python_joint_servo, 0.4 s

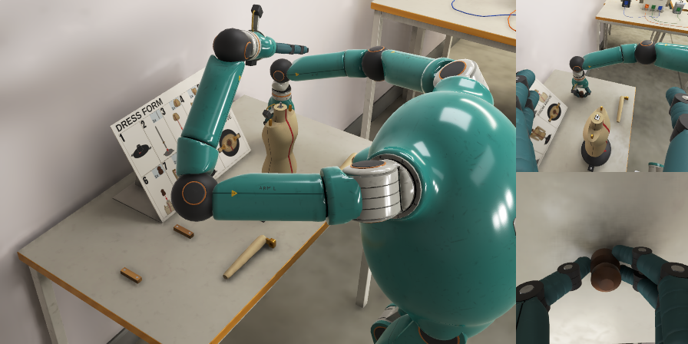R joints 78 48 -69 48 -95 75 -161, 611 -337 750, -1 0 -100, 100 -5 -1, 20, tips 0 -18 145, 12 18 146, -12 21 146. L joints 86 57 -21 115 -76 63 -88, 432 0 1256, 19 -90 -39, -98 -21 0, 126, tips 0 75 145, 12 -74 147, -12 -74 147. Torso joints 449. Base. Camera -303 1136 1915, 45 -66 -60, -83 -56 0
right.servo_j([1.369, 0.840, -1.198, 0.845, -1.667, 1.302, -2.804])
right.gripper.move(0.020)
right.move_thumb(0.000, -0.018, 0.145)
right.move_index(0.012, 0.018, 0.146)
right.move_middle(-0.012, 0.021, 0.146)
left.servo_j([1.505, 1.000, -0.371, 2.010, -1.326, 1.104, -1.540])
left.gripper.move(0.126)
left.move_thumb(0.000, 0.075, 0.145)
left.move_index(0.012, -0.074, 0.147)
left.move_middle(-0.012, -0.074, 0.147)
torso.move(0.449)
base.move(0.000, 0.000, 0.000)

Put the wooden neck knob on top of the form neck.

right.servo_j([1.443, 0.984, -1.181, 1.165, -1.641, 1.429, -2.762])
right.gripper.move(0.005)
right.move_thumb(0.000, -0.003, 0.138)
right.move_index(0.012, 0.008, 0.143)
right.move_middle(-0.012, 0.008, 0.141)
left.servo_j([1.504, 1.000, -0.372, 2.009, -1.326, 1.103, -1.540])
left.move_thumb(0.000, 0.076, 0.145)
